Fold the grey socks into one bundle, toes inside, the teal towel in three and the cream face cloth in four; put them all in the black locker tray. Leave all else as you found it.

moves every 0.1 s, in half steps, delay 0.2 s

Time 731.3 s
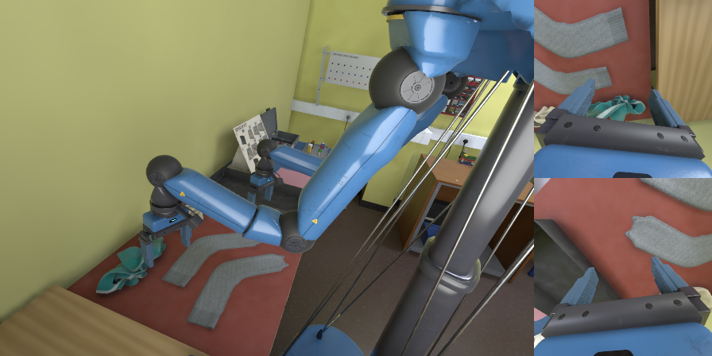C527 R511644475500600500436500423094e589589458 L453629380500600500436500423094e529593371

hold
B501501505
B503503518
B506506534
B509508548
B510510559
B511511565
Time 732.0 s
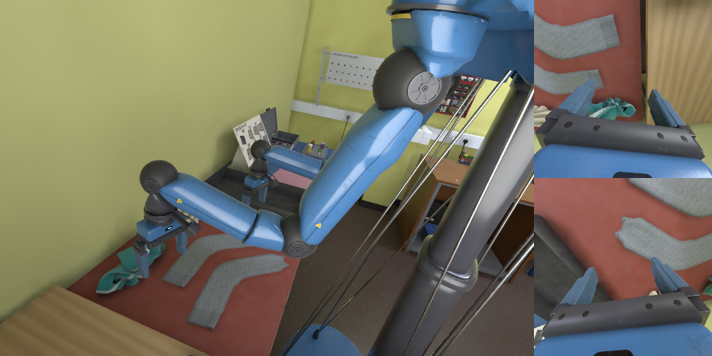C527 R506644470500600500441500420094e584589457 L453628372500600500441500420094e528593366

B511511565
B511510560
R504498501 B509509550
B506506537
B503503520
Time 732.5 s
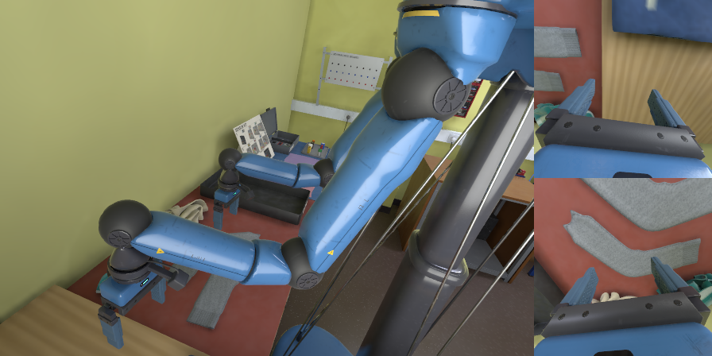C527 R482644442500600500461500408094e562589448 L453629334500600500461500408094e529593347

L504496503
hold
hold
hold
hold
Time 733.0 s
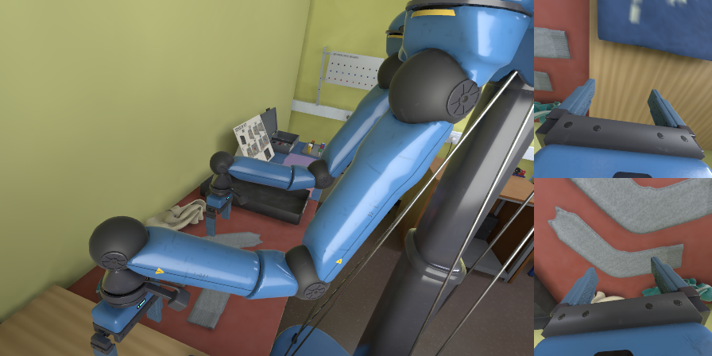C527 R477644433500600500468500405094e556589445 L456629323500600500468500405094e530593341

hold
R500504500 L500504500
R502516500e500516500 L502514500e500516500
R502532500e500534500 L502530500e500534500
R500544500e500542500 L500544500e500544500
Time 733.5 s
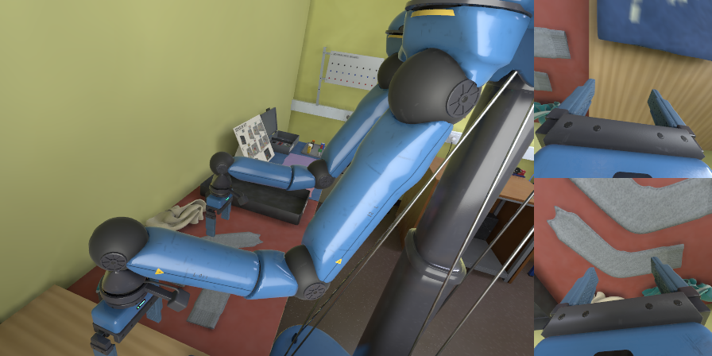C527 R477644433500600500468500405094e556589445 L456629323500600500467500405094e530593341

R498550500e500542500 L498552500e502542500
R498546500e500540500 L500548500e502542500
R500542500e500540500 L500542500e502540500
R502536500e500540500 L502536500e500540500
R502536500e500540500 L502536500e500540500
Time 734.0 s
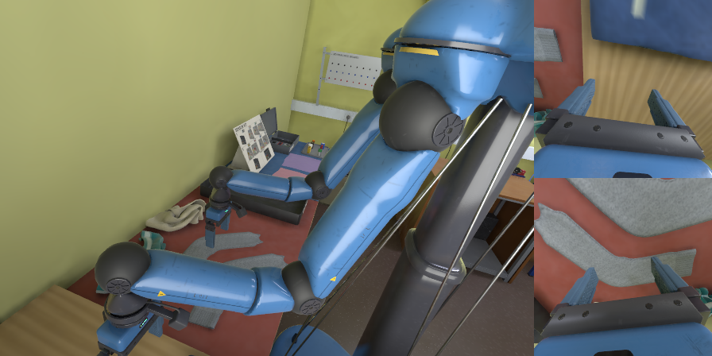C527 R477657433500600500468500405094e556600445 L456642323500600500467500405094e531604341

R502530500e500540500 L500530500e498540500
R500516500e500530500 L500516500e496528499
hold
hold
hold
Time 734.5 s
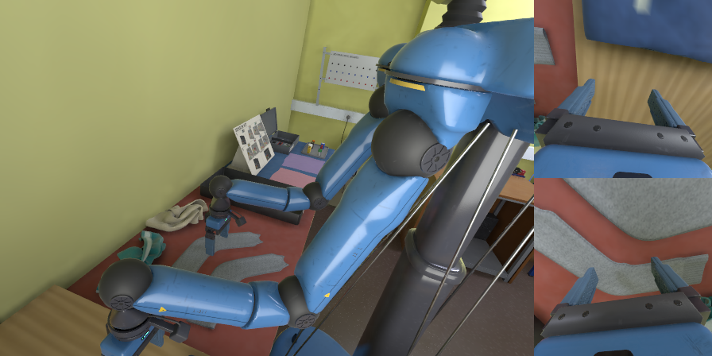C527 R477665433500600500468500405094e556610445 L456649323500600500467500405094e530614341

hold
R520498514500514500493 L498506542500500500493
R539496530500530500486 L493512586500502500486
R548496536500536500500 L494514603
R548496536500534500479 L496514601500502500479
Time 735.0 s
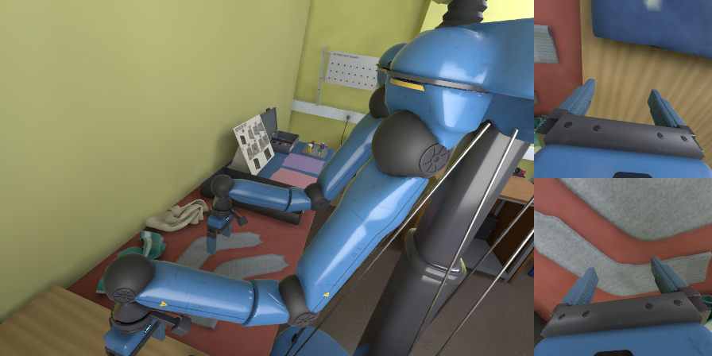C527 R480664435500600500460500408094e558611445 L455650330500600500467500406094e531614342

R546496536500534500500 L496514601
R544496533500536500482 L494514601502502500488
R545496531500536500500 L493516598
R546496534500534500493 L493516598502502500493
R546496536500534498500 L494514601
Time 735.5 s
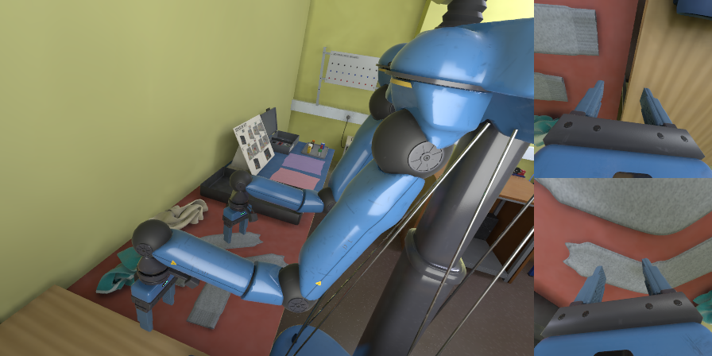C527 R492663444500600500434500424065e571616449 L454654355500600500466500406065e531614350

R546496534500534498493 L494512601500502500493
R546494534500534500500 L493512598
R546494534500534500493 L493514598502502500493
R544496533500534500500 L495514599
R541496531500532500500 L494512593
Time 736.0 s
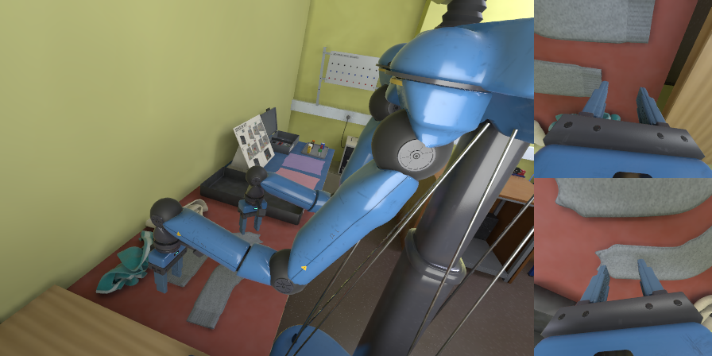C527 R506661454500600500412499453045e583618451 L452658385500600499464500407045e527612359

R527498520502520498500 L497506556
hold
R500500500500500500500 L500500500
R498498498 L498500498500502500500
hold
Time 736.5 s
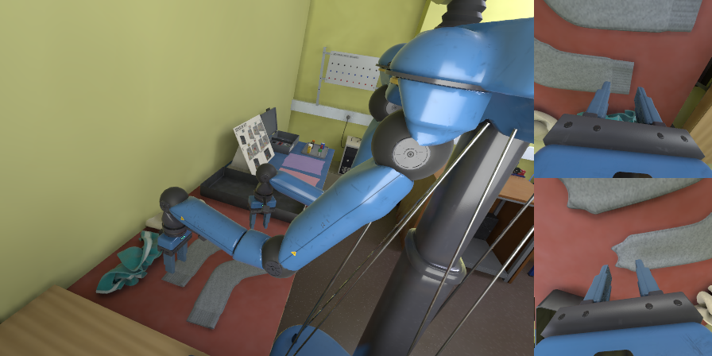C527 R513661460500600500404500470044e591619451 L451661401500600500464500407044e523609367

hold
R500520500 L502520500
R500542500 L502540500
R502548500 L500548500
R500546500 L498546500
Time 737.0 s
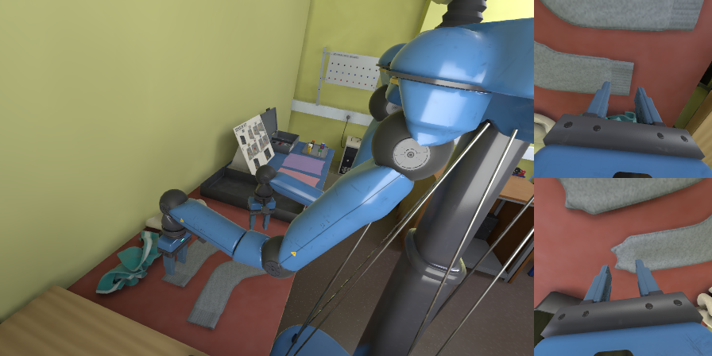C527 R513662460500600500405500470044e591619451 L451662401500600500463500407044e522609367

R500548500 L500546498
R500544500500500500489 L500544500502500502489
R498526500 L501526504
R493510496500500500479 L504508509500500500478
R491510496 L506510511
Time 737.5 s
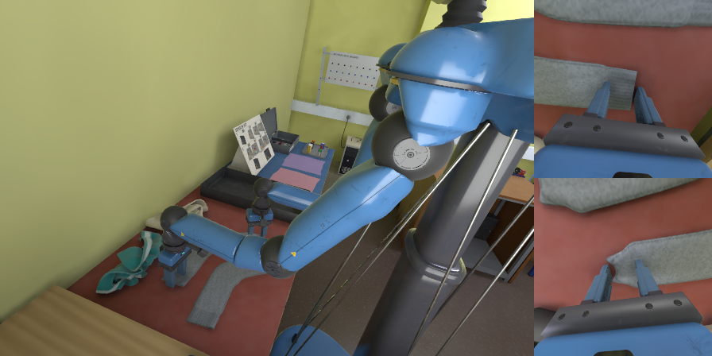C527 R512675460500600500405500470044e592619451 L450675401499600501463500407044e522609367

R488510498500500498490 L502510509498500500490
R490510498501500496490 L503510507498500500490
R491510496500500498490 L504510509498500500490
R488510498500500498490 L504510509498500500493
R490510498500500498490 L504510511500500500494
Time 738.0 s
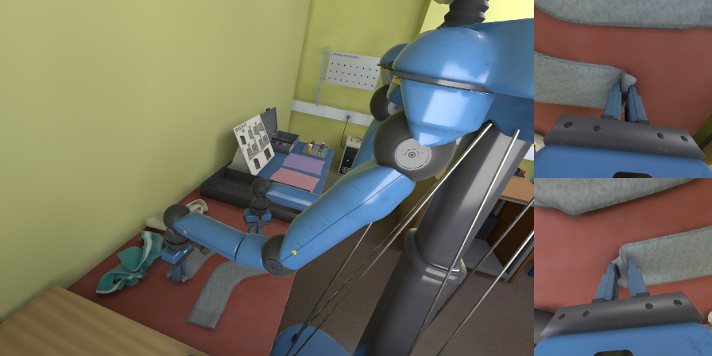C527 R510675459499600500405499470022e590619451 L452675404500600501463500407013e522609368

R496510499500500498490
R502510500501500496494 L504510503
R502510500499500496494
R502510500498500498495
R504510501500500498500
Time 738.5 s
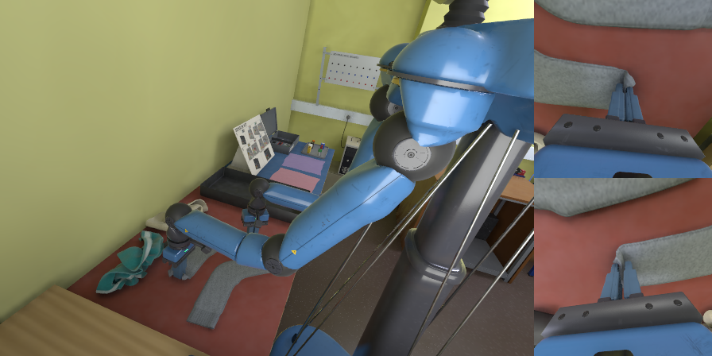C527 R508675458499600500405499470004e588619451 L452675405499600501463500407005e523609368

hold
hold
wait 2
R504482503 L502482500
R504456503 L502456500
R500440500 L500438502
